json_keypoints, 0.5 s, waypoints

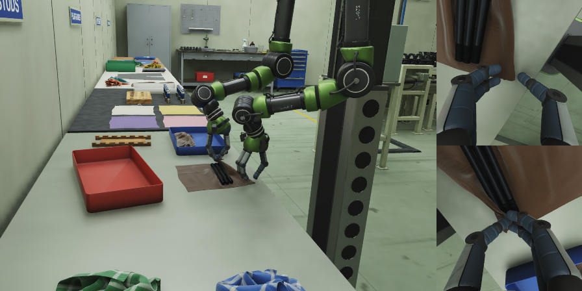R 359 -91 861, 5 14 -99, 94 -35 0, 0, tips 0 -6 146, 12 4 147, -12 4 147. L 278 81 848, 12 2 -99, -95 -27 -13, 28, tips 0 23 145, 12 -22 146, -12 -22 146. Base. Camera 668 1257 1316, -22 -93 -29, -98 21 4
{"right": {"points": [352.7, -108.3, 979.4, 349.9, -87.7, 860.8, 368.7, -94.6, 860.9], "thumb": [0.0, -6.5, 146.1], "index": [11.5, 3.9, 147.2], "middle": [-11.5, 4.0, 147.0]}, "left": {"points": [263.3, 78.8, 966.8, 255.5, 75.0, 844.8, 301.1, 87.9, 850.8], "thumb": [0.0, 22.9, 145.0], "index": [11.5, -21.8, 146.2], "middle": [-11.5, -22.0, 145.8]}, "base": [0.0, 0.0, 0.000]}

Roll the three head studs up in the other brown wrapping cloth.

{"right": {"points": [352.9, -108.4, 979.4, 349.8, -87.7, 860.7, 369.1, -94.8, 860.8], "thumb": [0.0, 18.4, 131.7], "index": [11.5, -15.5, 136.6], "middle": [-11.5, -14.3, 137.5]}, "left": {"points": [279.1, 77.4, 961.3, 255.0, 71.0, 841.3, 303.5, 83.3, 841.3], "thumb": [0.0, 24.5, 145.4], "index": [11.5, -22.7, 146.4], "middle": [-11.5, -22.8, 146.1]}, "base": [0.1, 0.0, 0.000]}
